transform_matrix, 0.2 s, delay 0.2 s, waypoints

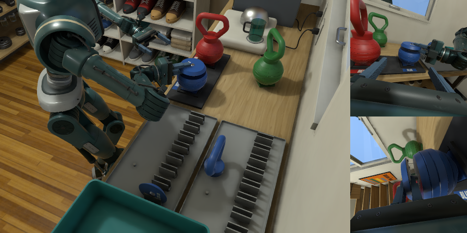R 473 -99 975, 99 13 -4, -4 -1 -100, 14. L 392 81 972, 55 -83 -11, -83 -56 -1, 110. Base. Camera 189 -1044 1712, 17 67 -72, 97 -24 0
right matrix: 0.131 -0.042 0.991 0.473 -0.991 -0.005 0.131 -0.099 0.000 -0.999 -0.042 0.975; gripper: 0.014
left matrix: 0.054 -0.832 0.553 0.392 -0.095 -0.555 -0.826 0.081 0.994 -0.008 -0.109 0.972; gripper: 0.110
base: 0.000 0.000 0.000

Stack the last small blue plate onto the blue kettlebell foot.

right matrix: 0.137 -0.029 0.990 0.470 -0.991 -0.007 0.136 -0.099 0.003 -1.000 -0.030 0.976; gripper: 0.022
left matrix: 0.053 -0.832 0.553 0.391 -0.094 -0.555 -0.826 0.081 0.994 -0.008 -0.108 0.972
base: 0.000 0.000 -0.001
